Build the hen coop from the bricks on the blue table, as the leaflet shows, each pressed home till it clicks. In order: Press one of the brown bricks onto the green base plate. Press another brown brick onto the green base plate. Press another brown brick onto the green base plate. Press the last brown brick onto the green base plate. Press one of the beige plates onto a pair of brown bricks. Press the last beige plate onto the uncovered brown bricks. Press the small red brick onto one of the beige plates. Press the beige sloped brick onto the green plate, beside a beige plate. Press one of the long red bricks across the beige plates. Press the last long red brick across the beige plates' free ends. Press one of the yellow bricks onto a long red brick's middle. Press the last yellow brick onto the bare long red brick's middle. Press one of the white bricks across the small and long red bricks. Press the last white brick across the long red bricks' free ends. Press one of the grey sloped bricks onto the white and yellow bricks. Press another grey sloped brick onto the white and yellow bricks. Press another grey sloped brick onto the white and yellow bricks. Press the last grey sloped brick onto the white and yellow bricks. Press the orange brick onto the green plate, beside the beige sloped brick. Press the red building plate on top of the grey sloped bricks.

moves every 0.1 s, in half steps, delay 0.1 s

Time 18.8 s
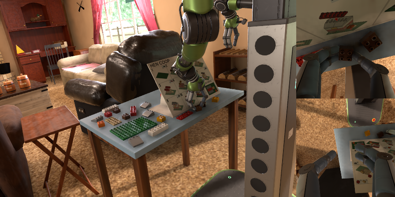C519 R612542556500600500425500434043t500469645i512529647m488529647e660494484 L551608510500600500595500531026t500521644i512478647m488478647e541507431

Lm500526489
Li500527489m500527489
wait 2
L500484500
L499466499
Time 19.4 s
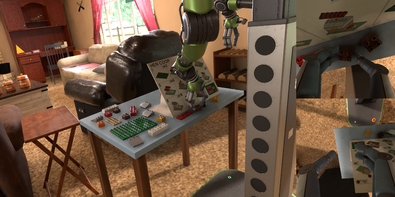C519 R612542556500600500425500434043t500469645i512529647m488529647e660494484 L551608511500600500595500531025t500520644i512478647m488478647e542507431

L494446495500498500500
L485438486501494501500
L462436473504490501500
L436442457506486503500
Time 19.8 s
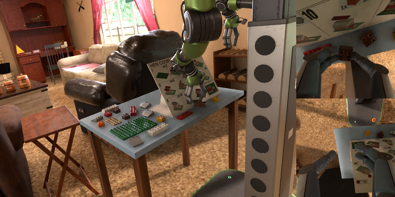C519 R612542556500600500425500434043t500469645i512529647m488529647e660494484 L549598509499600502594500534025t500520644i512478647m488478647e543506424

L415454450503486503500
L406466451503486503500
L402476455500486503500
L400484458500486503500
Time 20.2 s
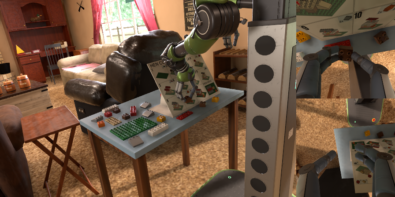C519 R612542555500600500425500434043t500469645i512529647m488529647e660494484 L533591500498600504591500541025t500520644i512478647m488478647e554503419

L397488461500488503500
L393492463499488501500
L388496464497488503500
L381500466497488503500
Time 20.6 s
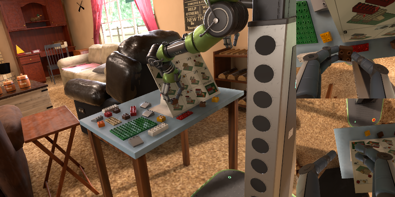C519 R612542556500600500425500434043t500469645i512529647m488529647e660494484 L515589494498600504588500548025t500520644i512478647m488478647e561504428

L377504467497488503500
L372506470497488503500
L370512475496488502500
L369516479496490502500
